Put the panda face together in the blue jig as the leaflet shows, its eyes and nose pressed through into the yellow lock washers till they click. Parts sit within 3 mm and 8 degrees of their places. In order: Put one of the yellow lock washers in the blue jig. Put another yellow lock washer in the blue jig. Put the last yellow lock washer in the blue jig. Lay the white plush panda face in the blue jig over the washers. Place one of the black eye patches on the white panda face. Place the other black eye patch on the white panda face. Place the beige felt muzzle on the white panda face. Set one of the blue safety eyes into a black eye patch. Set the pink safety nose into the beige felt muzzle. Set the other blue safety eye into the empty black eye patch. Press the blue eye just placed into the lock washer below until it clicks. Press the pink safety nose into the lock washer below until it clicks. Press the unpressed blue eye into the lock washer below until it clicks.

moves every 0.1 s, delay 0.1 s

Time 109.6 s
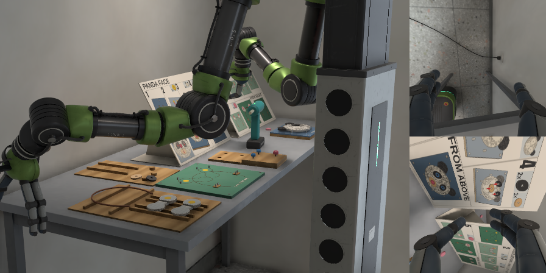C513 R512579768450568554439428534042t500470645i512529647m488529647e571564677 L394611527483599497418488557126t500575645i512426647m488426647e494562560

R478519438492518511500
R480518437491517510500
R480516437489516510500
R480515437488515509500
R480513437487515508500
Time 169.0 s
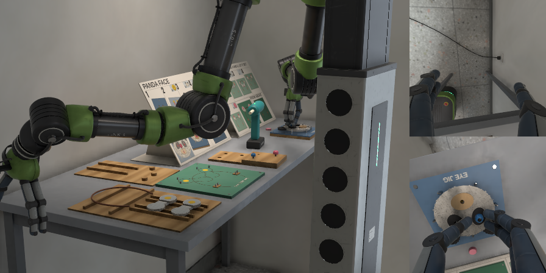C513 R583614796495600493442492419019t500482645i512518647m488518647e578559699 L394611528483599497418488557126t500575645i512426647m488426647e494562560

R500480497
R496471487i500503500m500503500
R492467474
R487471457499499500500
R484478444
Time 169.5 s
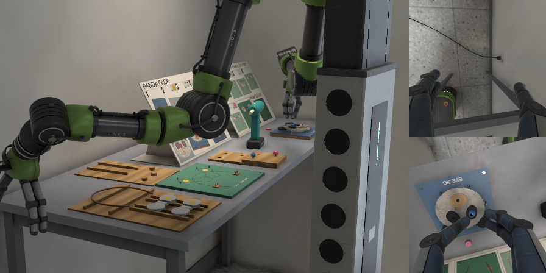C513 R582604791495600494442492419026t500478645i512521647m488521647e578560696 L394611528483599496418488557126t500575645i512426647m488426647e494562560

R484486435
R485490432499500499500
R488492431500501498500
R490491431500501496500
R489489432500501495500
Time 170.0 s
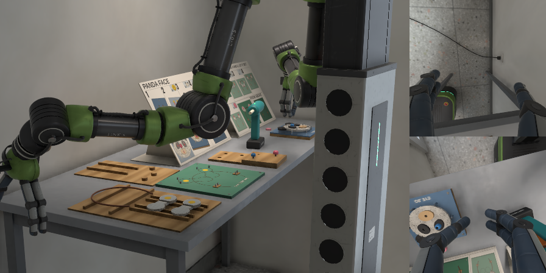C513 R575599763497600494442493418026t500478645i512521647m488521647e578565673 L394611528483599497418488557126t500575645i512426647m488426647e494562560

R485486434499501493500
R479485436499500493500
R474485438499499493500
R471488438500498494500
R471493438500498496500
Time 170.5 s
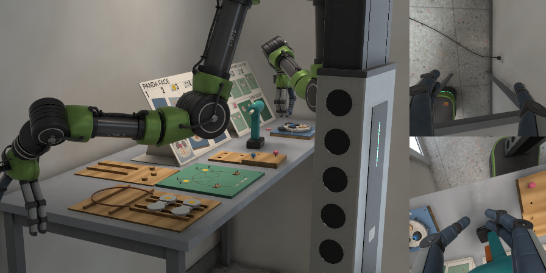C513 R567592734507600494442500418026t500478645i512521647m488521647e585565650 L394611527483599497418488557126t500575645i512426647m488426647e494562560

R473502437
R477510437501499501500
R483521441502500504500
R489529446502501506500
R494535456502501507500
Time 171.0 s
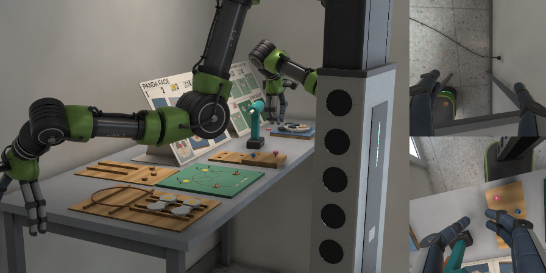C513 R557594710509600497444503417026t500478645i512521647m488521647e604560641 L394611527483599497418488557126t500575645i512426647m488426647e494562560

R497536466501501507500
R499534477501501506500
R500528486
R501518493
R501509497
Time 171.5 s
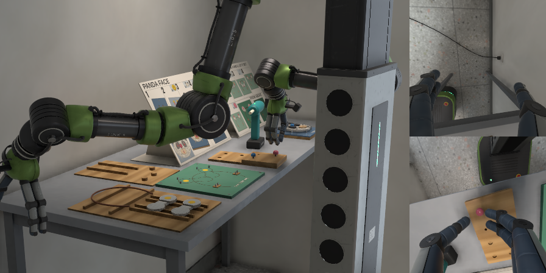C513 R555609696501600500442500418026t500478645i512521647m488521647e621553643 L394611527483599497418488557126t500575645i512426647m488426647e494562560

R501503499500500501500
hold
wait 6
R501500501
hold
hold
